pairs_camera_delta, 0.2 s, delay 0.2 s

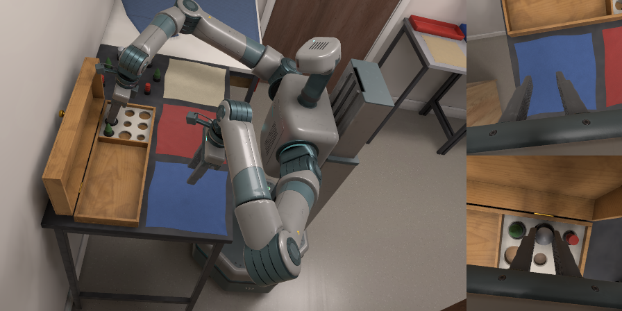R -417 -138 1306, -47 56 68, -2 -78 63, 29. L -116 49 1081, -46 56 69, -2 -78 62, 44. Base. Camera 1054, 23 -61 -76

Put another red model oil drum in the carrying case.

R: position x=+0 y=+0 z=+0 grip=+15 | L: position x=+0 y=+0 z=+0 | base forward=+0 left=+0 turn_left=+0.0
